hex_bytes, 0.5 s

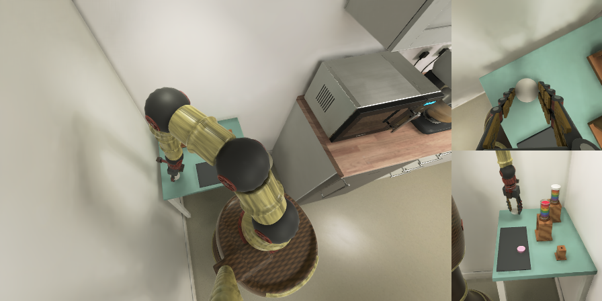R -291 1025 391, -22 97 5, 19 -1 98, 54. Camera 1084, 1 88 47, 100 -1 0

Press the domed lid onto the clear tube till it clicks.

6B6AA33237AD80893FA8F
